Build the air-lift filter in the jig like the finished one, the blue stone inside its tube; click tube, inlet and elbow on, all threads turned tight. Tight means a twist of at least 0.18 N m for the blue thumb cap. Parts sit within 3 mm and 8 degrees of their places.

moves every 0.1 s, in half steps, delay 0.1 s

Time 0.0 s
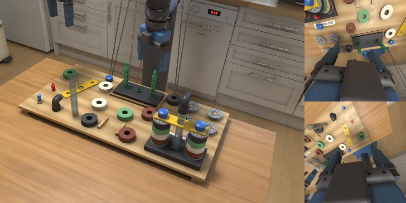C537 R428607506500600500430500572094e442570582 L510625471500600500430500572094e525590546

hold
B500503503
B500510511
B499520521
B498529531
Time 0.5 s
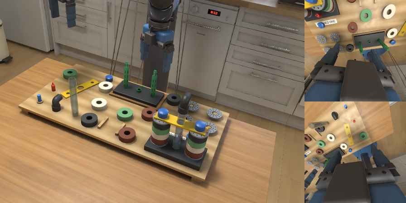C537 R431607504500600499429501570094e443570580 L514625470500600500429500570094e527590545

B497537540
L510504494 B496543546
B496547550
B496548552
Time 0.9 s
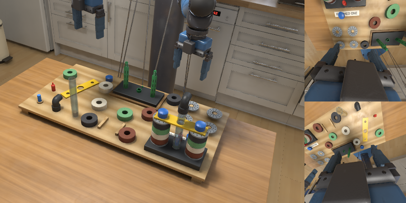C537 R460607483500600500420500560094e460570563 L547626461500600500420500560094e546590539

B496546551
B496543547
B497538542
B498532535
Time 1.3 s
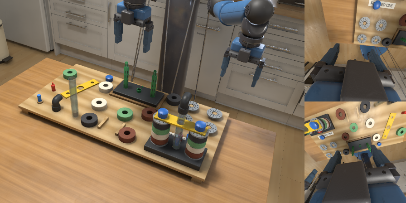C537 R497607465500600500412500547094e485570544 L586626456500600500412500547094e574590533

B498524527
B499514516
R493498504 B500505506
hold
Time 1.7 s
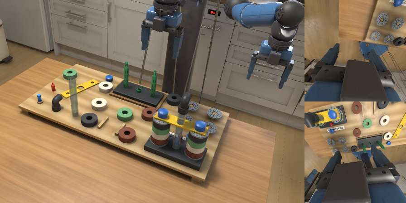C537 R515607459499600500409499541094e499570535 L605626456499600500409499541094e589590532

hold
hold
hold
hold
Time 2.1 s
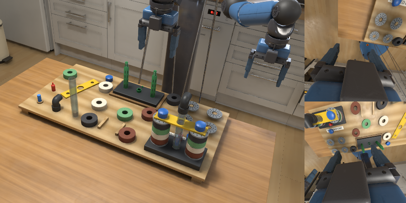C537 R512607460500600500409500541094e499570535 L602625457500600500409500541094e589590532

R477508502497500503500 L476510497490500506500 B500500500
R442518509493500504500 L440516498481500509500
R411524513489500503500 L413520500472500511500
R396528515486500504500 L398522501467500514474
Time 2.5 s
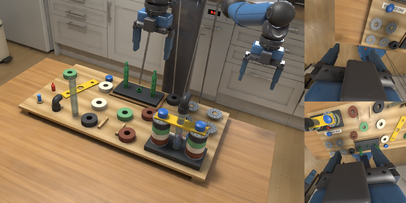C537 R508609460498600497409499541094e496573538 L597628456496600493409499541094e588591536

R394532514486500506500 L394524499464500517500
R399532513486500506460 L397526496464500519500
R401530512488500507460 L402526495464502517500
R401530512488500507460 L402526495464502517500
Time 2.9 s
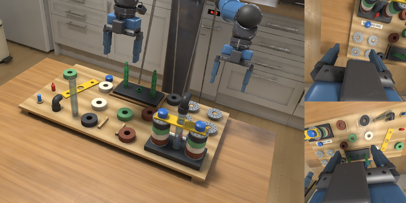C537 R482617463494599486409501541094e488579548 L571634455484592465409500541091e586591553

R399530511486500506500 L397526498464500519500
R397532513485500508460 L399522499464500517500
R397532513487500509460 L415518499471500515500
R397530513488502507469 L435512501478502512500
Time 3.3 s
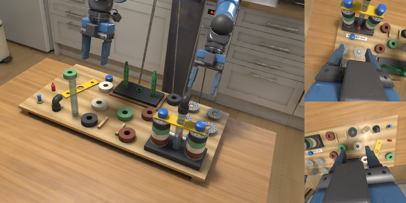C537 R459624466489596476409500541054e482583556 L550639455474578443409500541068e591590563

R399530513486502506500 L466506501488502507500
R399528511486500506500 L490502499
R399530513486500506500
R397530513486500506500 L500500500
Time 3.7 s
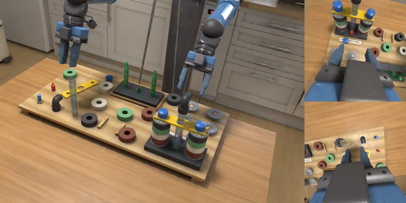C537 R436630469485593466409500541030e476585562 L544640455471572437409499542068e593590564

R397530513488500507500
R401528512487500509500
R418524510488500507500
R440516508491500504500
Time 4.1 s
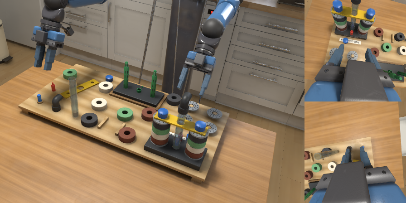C537 R414637471480588457409500541030e470585564 L544640455470572437409499542068e593590564

R468506503
R492500500499502502500
hold
R502500501
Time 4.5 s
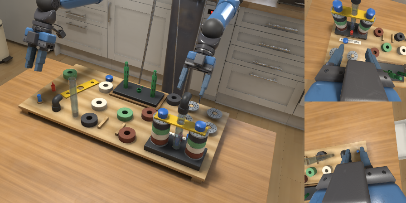C537 R408639472479587454409500542030e467584564 L544640455470572437409499542068e593590564

L500500500
R500508500e500508500 L500508500e500508500
R500524500e500524500 L500524500e500524500
R500538500e500538500 L500538500e500538500
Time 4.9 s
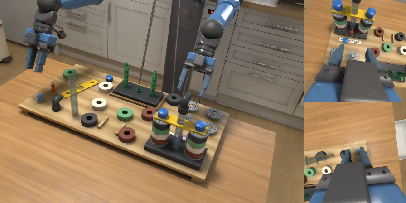C537 R408640472479587455409500542030e467585564 L544642455470572437409499542068e593590564

R500548500e500542500 L500548500e500542500
R500550500e500540500 L500550500e500542500
R500544500e500540500 L500544500e500540500
R500538500e500540500 L500538500e500540500
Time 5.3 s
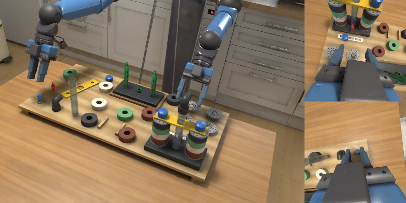C537 R408651472479587455409500542030e467593564 L544653455470572437409499542068e593599564

R500538500e500540500 L500538500e500540500
R502538501e500540500 L500538500e502540501
R500532500e500540500 L500532500e501540502
R500520500e500534500 L500520500e501534502
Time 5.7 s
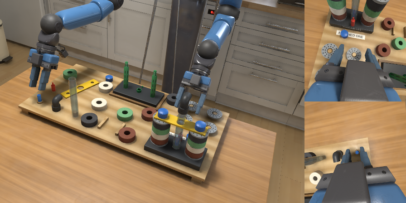C537 R408660472479587455409500542030e467602564 L544661455470572437409499542068e593608564

hold
hold
hold
hold
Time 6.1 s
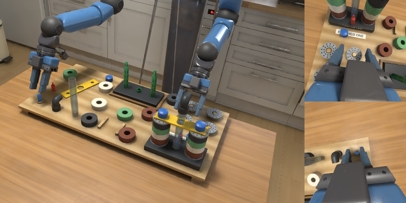C537 R408661472479587455409500542030e467607564 L544663455470572437409499542068e593612564

hold
L498518501498498499500
L495534503
L495538503
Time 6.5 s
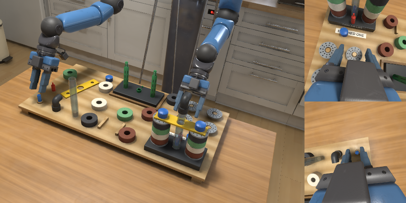C537 R408661472479587455409500542030e467607564 L543666455471572437409500541068e593612564

L500532500
L502520501
hold
hold
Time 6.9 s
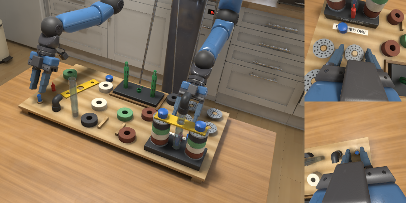C537 R408661472479587455409500542030e467607564 L543671455471572436409500541068e593612563

L500498500500500500484
hold
hold
hold
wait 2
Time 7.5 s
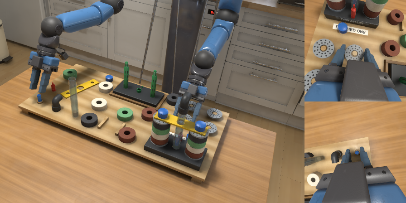C537 R408661472479587455409500542030e467607564 L543671455471572436409500541059e593612563

L500496500500500500491
L499474502500502500500
L497446503500504500500
L492422506500506500500
L482408512500510500500
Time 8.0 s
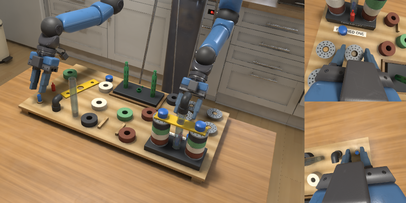C537 R408661472479587455409500542030e467607564 L543665455470572437410500543059e594612564

L466408524500512500500
L453416533500512500500
L443430542500514500500
L430442551500514500500
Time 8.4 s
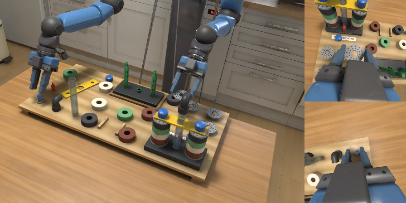C537 R408661472479587455409500542030e467607564 L536645460466572439413500550059e596612565

L424458556500514500500
L419470558499514502500
L417482560499514502500
L414490561502512501500
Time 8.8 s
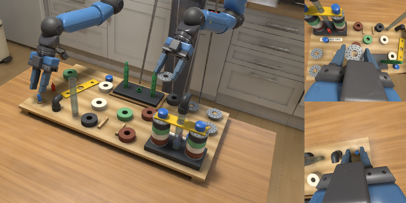C537 R408661472479587455409500542030e467607564 L520635472460571443419501558059e599612561

L414498561502512501500
L416502562500512500500
L416506562500510500500
L419508560500510500500
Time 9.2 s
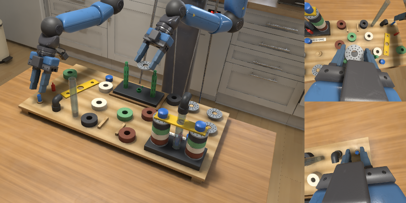C537 R408661472479587455409500542030e467607564 L501634486455572447424501565059e596613553

L434510550502510501500
L452508537
L474504520
L492500506500502500500
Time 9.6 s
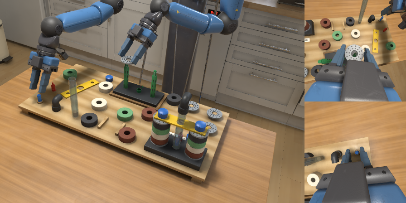C537 R408661472479587455409500542030e467607564 L486636497452572450428500569059e589614549

hold
hold
hold
hold
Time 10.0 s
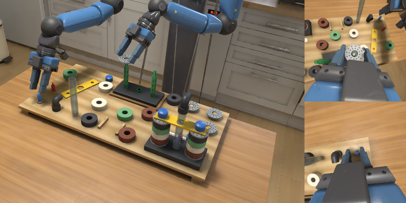C537 R408661472479587455409500542030e467607564 L485636497451572450429500570059e588614549

L501518502
L503536503
L503542503
L502544501
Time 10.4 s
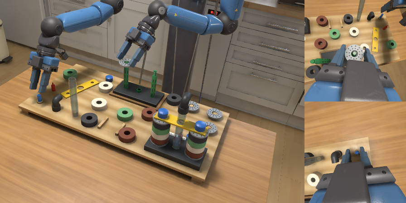C537 R408661472479587455409500542030e467607564 L486642498452572450429501570059e589614549

L500554500
L502566501500500500500
L500576500
L499580502
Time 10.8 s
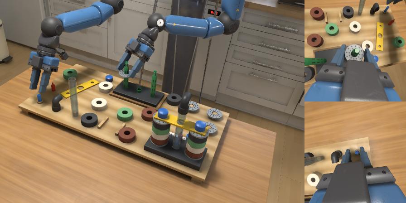C537 R408661472479587455409500542030e467607564 L486655498451572450428500570059e591614550

L501564502
L501544502
L500522500
L500506500
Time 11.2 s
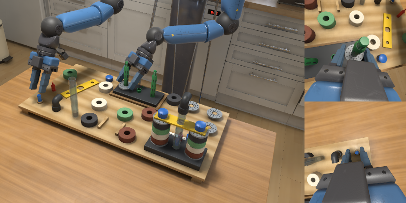C537 R408661472479587455409500542030e467607564 L486668498451572450429500570059e590614549

hold
hold
R500518500
R500538500
R500540500
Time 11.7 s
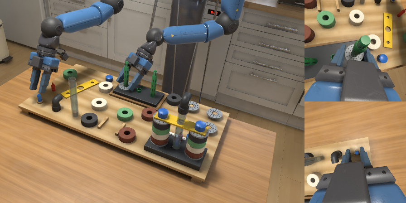C537 R408662472479586455409500542030e467607564 L486668498451572450429500570059e590614549

R498534501
R499520502
hold
hold
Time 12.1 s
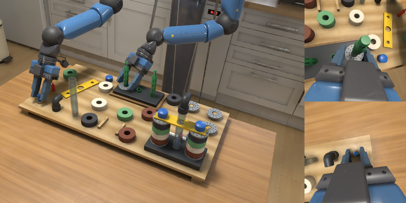C537 R408670472479587455409500542030e466606563 L486668498451572450429500570059e590614549

R500500500500500500479 L500500500500500500510
L500500500500500500508
hold
hold
hold
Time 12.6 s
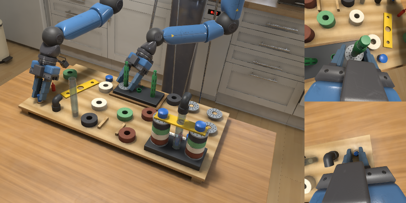C537 R408670472479587455409500542016e466606563 L486668498451572450429500570059e590614549

hold
R502496501 L502494501
R502478501 L503470503500498500500
R510458501 L507444504500496500500
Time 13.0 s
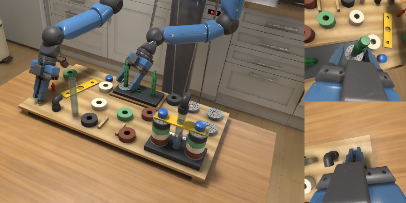C537 R408669472479587455409500542012e467606563 L486667498452572450428500570067e591614549

R538446506 L515418506500490500500
R567444514 L525402507500486500500
R586448520 L535398501500484500500
R594454520 L543402495500480500500
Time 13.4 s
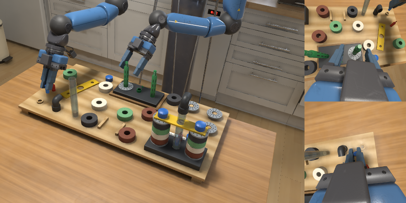C537 R418658474479586455409500542012e472609568 L490648499455572446423500564067e593614550

R597458519 L554412484500478500500
R598460519 L566424471498478499500
R598462521 L577446455498476499500
R600464522 L587470443500476500500
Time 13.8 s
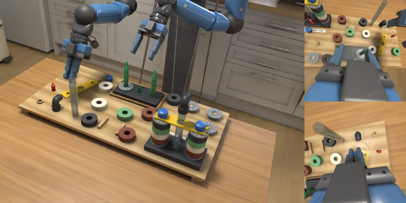C537 R440649479478586455409499542012e481612577 L503630495464571440414500551067e596613551

R602466520 L590494438500478500500
R602466520 L589514435500480500500
R602470520 L583528434498482499500
R602476520 L578540435498484499500
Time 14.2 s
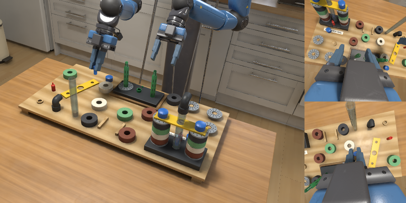C537 R462641484478586455409499542012e486613585 L522630481474572435407499537067e602612557

R604486521 L574546436500484500500
R604496521 L574548436500486500500
R602514520 L574550436498486499500
R597536519 L574550436498486499500
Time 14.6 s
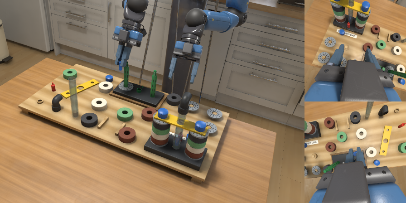C537 R485638488478586454409500542012e488614590 L539640467481572433404499527067e602611565

R579564516 L574552438499486498500
R555582511 L572554437501486498500
R529580506 L569558438500486500500
R512564501 L566558442498484499500
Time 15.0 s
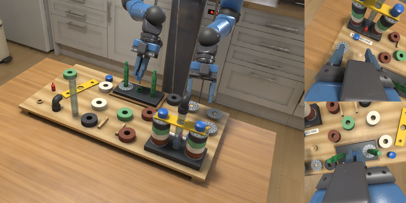C537 R500653491478586455409499542012e488614593 L555651453489572432401500516067e595611567

R504534501 L552554454498486499500
R502510501 L535546470500490500500
L518528486
hold
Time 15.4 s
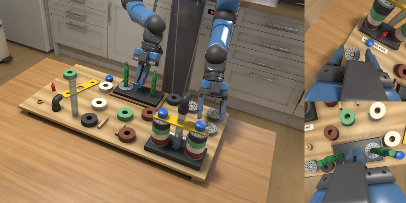C537 R501660491479587455409500542012e487614594 L565662445494572431400500508067e590613562

hold
hold
R499504502
R501510502
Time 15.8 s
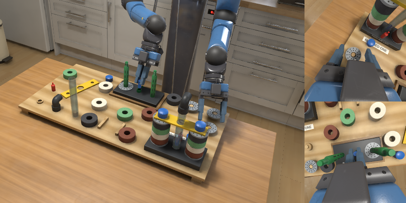C537 R501660491479587455409500542012e488614594 L565663444495572430400500508067e590613562

R501512502
R502512501
hold
hold
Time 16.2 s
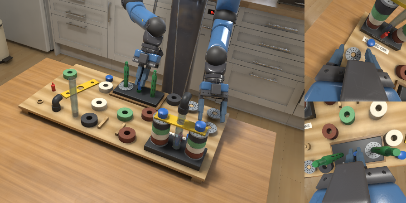C537 R501662492479586454409500542012e487614594 L565663444495572430400500508067e590613562

hold
R495504503
R492504506
R497504503
R504500499
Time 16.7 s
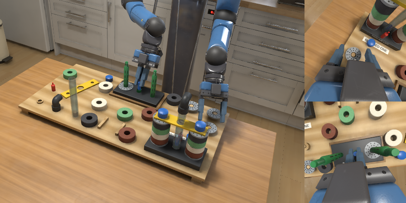C537 R500662492479586454409500542012e487614595 L565663444495572430400500508067e590613562

R500500500
R495500503
R500498500
R505498497
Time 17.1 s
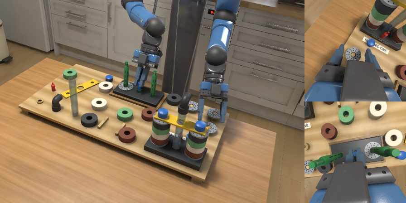C537 R500662492479587455409500542012e487614595 L565663444495572430400500508067e590613562

R501500498
R494500500
R496500501
R502498501
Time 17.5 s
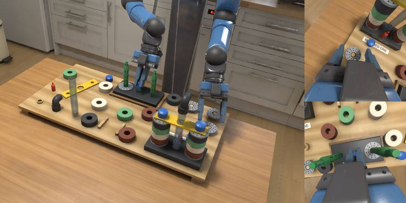C537 R500662492479587455409500542012e487614594 L565663444495572430400500508067e590613562

hold
hold
hold
R502510501
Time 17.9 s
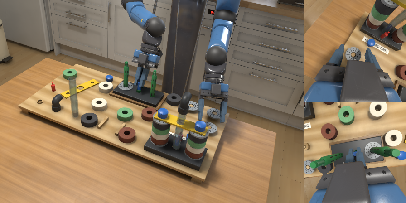C537 R500662492479587455409500542012e487614594 L565663444495572430400500508067e590613562

R504518499
R502512499
hold
hold
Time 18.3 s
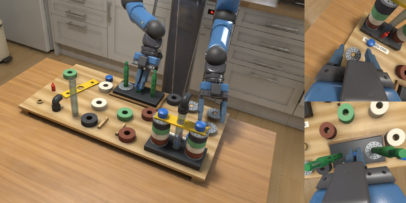C537 R501665492479587455409500542012e487614594 L565663444495572430400500508067e590613562

L500518500
L500536500
L502538501
L502532501
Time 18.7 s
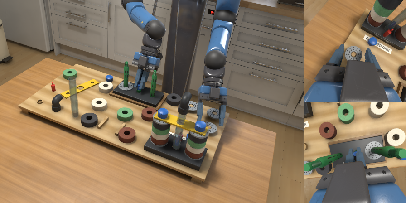C537 R501665492479587455409500542012e487614594 L565668444495572431400500508067e590613561

L500520500
R502500501 L499506502
hold
R502500501500500500510 L500500500500500500485
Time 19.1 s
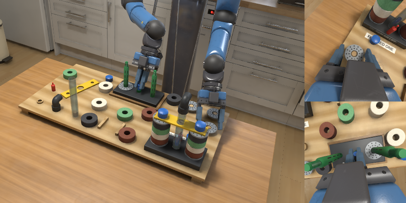C537 R501665492479587455409500542012e487614594 L565671445495572430400500508067e590613561

L500500500
hold
hold
hold
hold
